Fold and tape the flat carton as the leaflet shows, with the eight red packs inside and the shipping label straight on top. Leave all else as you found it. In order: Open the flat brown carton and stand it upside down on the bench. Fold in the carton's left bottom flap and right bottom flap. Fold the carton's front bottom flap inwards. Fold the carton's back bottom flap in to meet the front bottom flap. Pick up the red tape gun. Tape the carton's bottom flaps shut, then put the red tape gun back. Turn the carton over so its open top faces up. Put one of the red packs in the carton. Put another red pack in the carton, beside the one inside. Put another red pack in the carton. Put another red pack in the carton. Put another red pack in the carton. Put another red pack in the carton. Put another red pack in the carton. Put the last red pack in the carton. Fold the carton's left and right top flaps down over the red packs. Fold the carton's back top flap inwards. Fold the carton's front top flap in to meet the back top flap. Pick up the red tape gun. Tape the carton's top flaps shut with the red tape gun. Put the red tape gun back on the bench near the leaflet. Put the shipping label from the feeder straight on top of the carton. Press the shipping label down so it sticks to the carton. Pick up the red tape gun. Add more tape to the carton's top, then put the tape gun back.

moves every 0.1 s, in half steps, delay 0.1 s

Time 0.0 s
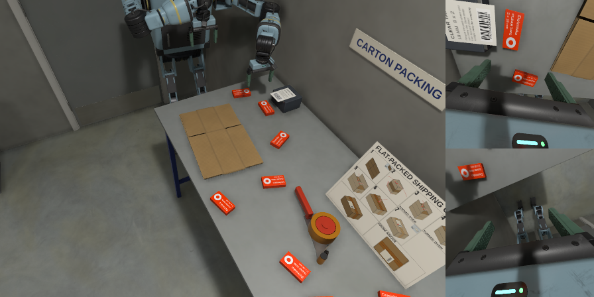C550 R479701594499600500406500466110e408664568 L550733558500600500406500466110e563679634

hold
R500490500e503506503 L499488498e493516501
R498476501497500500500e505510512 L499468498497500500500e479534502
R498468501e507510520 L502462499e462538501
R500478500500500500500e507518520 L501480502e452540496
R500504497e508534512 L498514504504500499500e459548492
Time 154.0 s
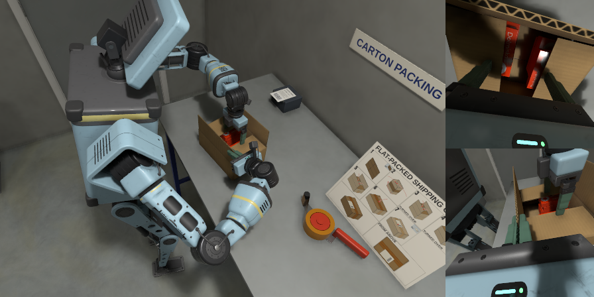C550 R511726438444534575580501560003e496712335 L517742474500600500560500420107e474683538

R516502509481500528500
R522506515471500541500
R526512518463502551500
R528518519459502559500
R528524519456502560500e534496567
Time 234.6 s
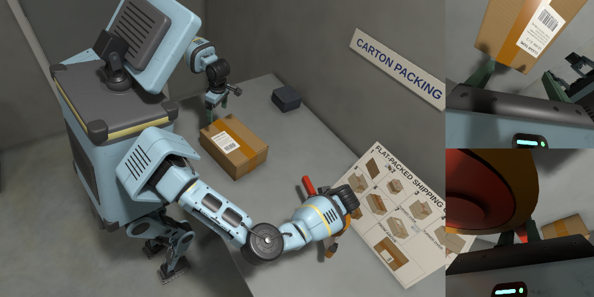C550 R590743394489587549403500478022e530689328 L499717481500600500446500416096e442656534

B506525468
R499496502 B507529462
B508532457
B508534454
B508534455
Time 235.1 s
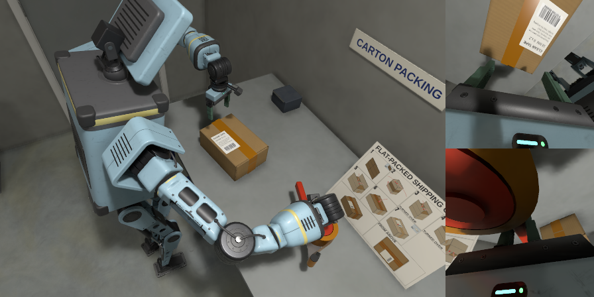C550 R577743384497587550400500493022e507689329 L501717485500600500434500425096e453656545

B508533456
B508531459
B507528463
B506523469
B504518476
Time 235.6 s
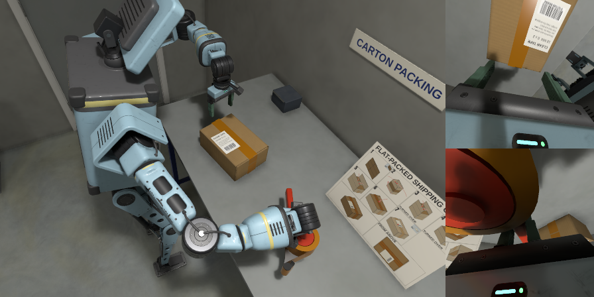C550 R564742378504587550400500507022e487689332 L503717488500600500424500435096e464656555

B503512484
hold
hold
hold
hold
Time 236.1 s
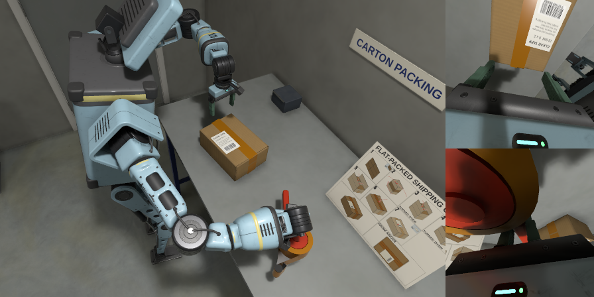C550 R562743376505587550401500510022e483689333 L504717488500600500422500437096e467656556

hold
hold
hold
hold
R501500496491492495500
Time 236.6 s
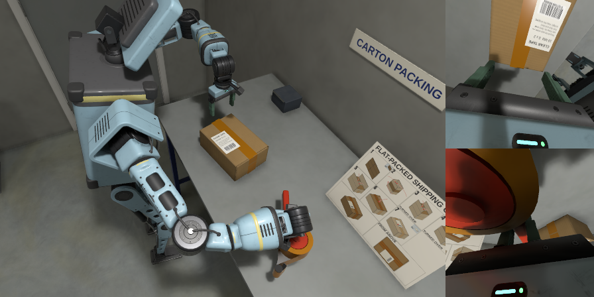C550 R562743376505587550401500510022e483689333 L504717488500600500422500437096e467656556

R505502491482480490500
R511506485470462484500
R516510476459446478500
R520510471452436473500
R523510470447432470500
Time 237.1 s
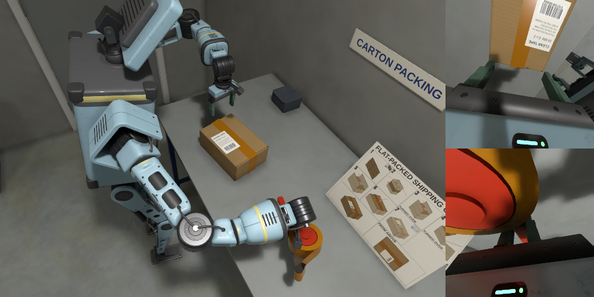C550 R565745371506597525406514469022e487690337 L504717488500600500422500437096e467656556

R525506470445432469500
R528504473445430469500
R528500478444430471500
R527496482444432473500
R528488491442432472500
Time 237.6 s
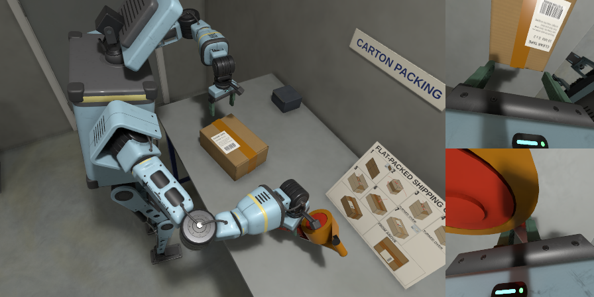C550 R572747365529595486450503413022e488689337 L504717488500600500422500437096e467656556

R526480498441434474500
R525472506439436475500
R527464513436438476500e497492495
R526458523434440478500
R523452531434440478500
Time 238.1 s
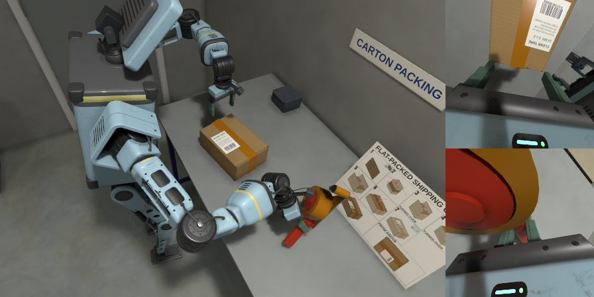C550 R579741366560572466499459409022e487688336 L504717488500600500422500437096e467656556

R521446539434444478500
R520440542432446477500
R514436551430448476500
R509434556428450476500
R501434561425454473500
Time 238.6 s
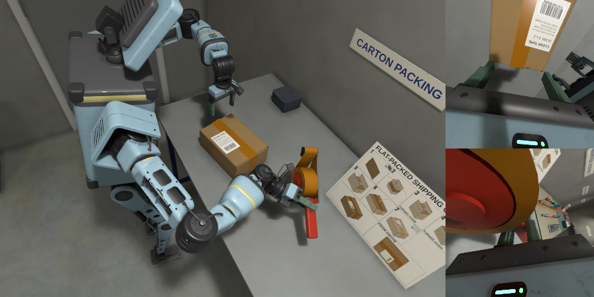C550 R584724380591531473521408468022e487688336 L504717488500600500422500437096e467656556

R493432565425460471500e502494501
R482432572425464466500e504494501
R472430577424466462500e502496501
R458436581425472460500
R449430584425476454500
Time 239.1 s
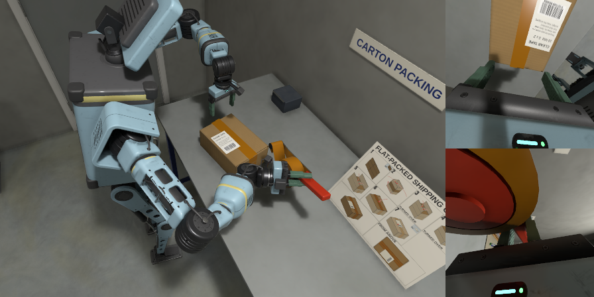C550 R578706399599488499489410542022e487688336 L504717488500600500422500437096e467656556

R438432589426478450500
R431432593427482448500
R426434595428484444500e506492502
R422436594429484442500e504486499
R425442591434484446500e501482496
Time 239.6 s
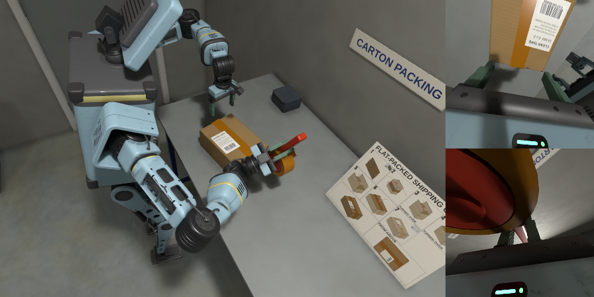C550 R559689424581454537447472580022e488687336 L504717488500600500422500437096e467656556

R431450580440486452500e499482496
R448462561453490463500e499482496
R468480540470492477500
R485488518485496487500
R496494505
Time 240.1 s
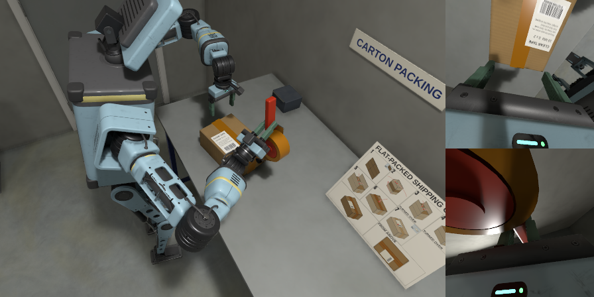C550 R547681438563451560439517577022e488683336 L503717488500600500422500437096e467656556

hold
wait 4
R499496502
hold
hold
hold
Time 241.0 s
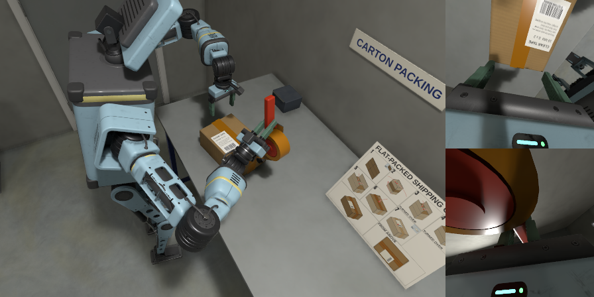C550 R547681438563451561439518577022e488683336 L504717488500600500422500437096e467656556

L499518497
R500502500500500500500 L499540497
R501518498501500503500 L499562496500502500500
R503538499501500503500 L499572496
R507572498502500507500 L499566497500502500500
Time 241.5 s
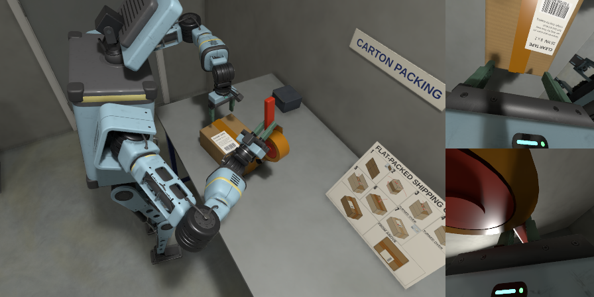C550 R547684438563451560439516577022e488684336 L503727487500600500422500438096e468660556

R508596496505502510500 L500550500
R504594501505502510500 L500544500
R497570509502502507500e513528523 L500542500e504516495
R488540517501500504500 L500538500
R482516523 L500530500
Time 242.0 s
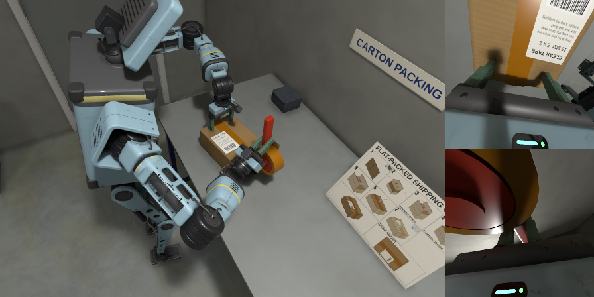C550 R547706439568454558439509578022e491693342 L504741487500600500421500438096e469669554

R481504525 L498518499
R484500522
R492500512
R498498506
hold
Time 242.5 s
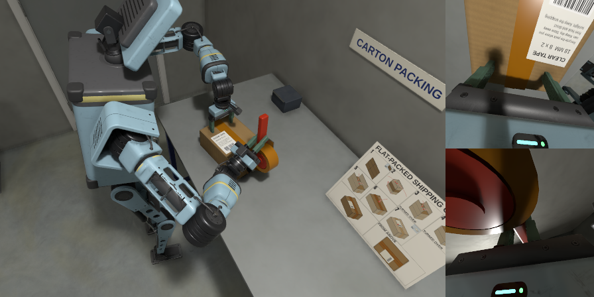C550 R544706443567455559439511578022e492695344 L504742487500600500421500438096e469670554

hold
R498496506 L498514499
R497496508 L498516499
hold
R499496504
hold
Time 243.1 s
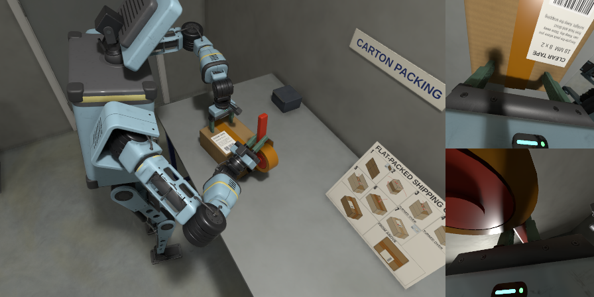C550 R544706444567455559439512578022e492696344 L504742487500600500421500438096e469670554

hold
R499484504
R498470506
R498458506503500503500
R496452505
R496450505504500501500
R495452509502498501500
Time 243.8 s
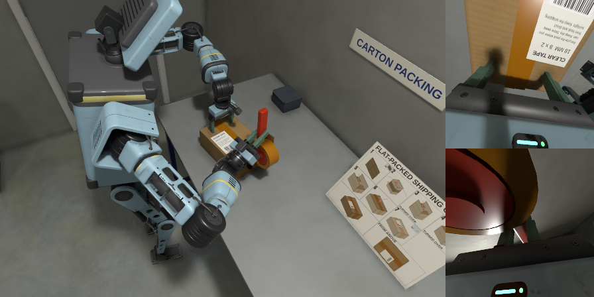C550 R543698444567455559439513578022e492692342 L504742487500600500421500438096e469670554

R490460516497500497500
R484470524492500493500
R480478527489500490500e512490508
R480482527485500487500
R480492529485500487500
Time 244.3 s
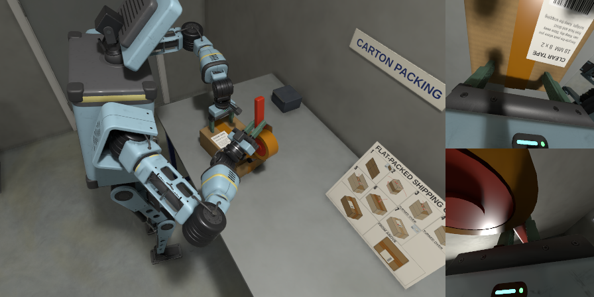C550 R540691449564456562440521577022e493690342 L504742487500600500421500438096e469670554

R480502529485500489500
R480508529487500489500
R480508529487498489500
R479508531487498489500
R477508530488500492500
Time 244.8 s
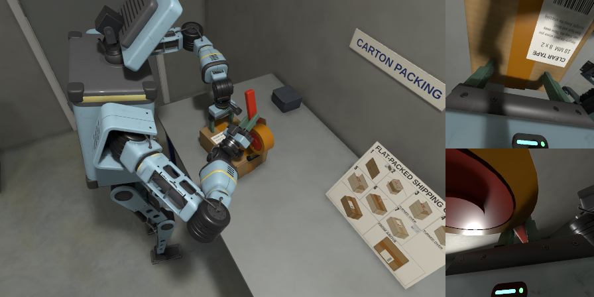C550 R533691457559458569443539572022e496691346 L504742487500600500421500438096e469670554

R477508530492500493500
R477510532493500496500
R475512538492500497500e518512529
R472512539492500497500e518514534
R473512535494498498500e515514530
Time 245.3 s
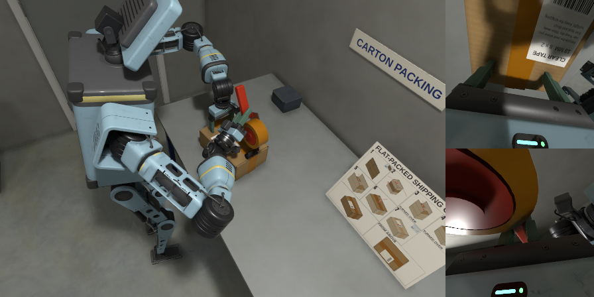C550 R526693466556461573448552568022e500694352 L504742487500600500421500438096e469670554

R480510529496498499500
R490508518498500499500
hold
hold
hold
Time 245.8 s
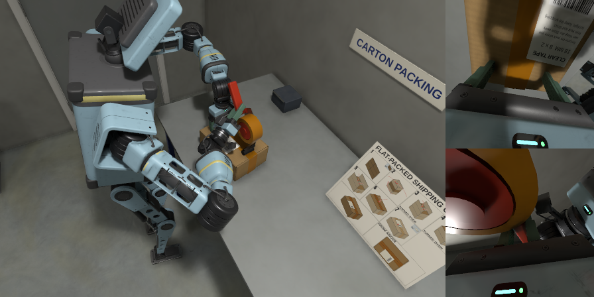C550 R522694471554462575450556565022e501696356 L504742487500600500421500438096e469670554

R503488497
R507470492503500505500
R518444479505500504500
R528432467506500502500 L498514499
R525442468504500501500 L498500499
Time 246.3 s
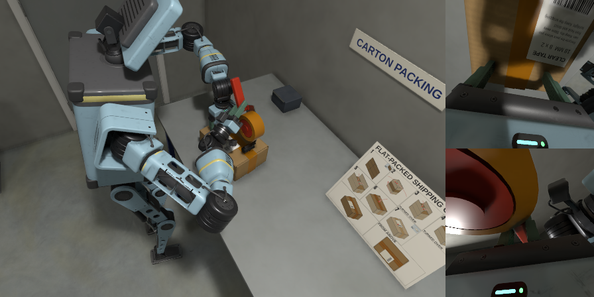C550 R525684467555461574447552567022e500690351 L504742487500600500421500438096e469670554

R518462479502500501500 L495480503
R510478491502500501500 L483446520
L468420544
L455420571499494497500e447448575
R499502502 L450434593497490497500e427456592
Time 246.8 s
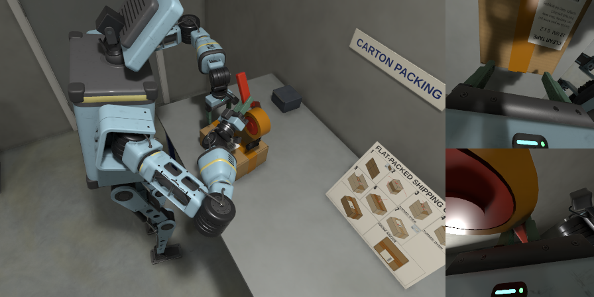C550 R528679464556460573446550568022e499687348 L499729493501600500421500438096e466664560

L451454608494482494500e407476602
L454474618494476494500e391494605
L456482625492474493500e379502597
Re504496501 L458480625492474491500e368506586
L458480625492474491500e361510569
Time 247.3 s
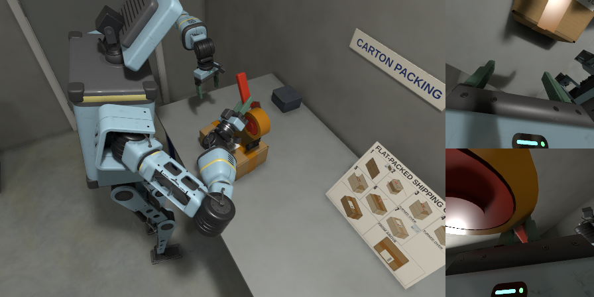C550 R528679464556461573446550568022e499687348 L487719524508600494435501424096e440658586

L459480623494476492500e360512554
L459482617494476494500e367514538
L463486604494478494500
L475488576496484494500
L484494547499490497500
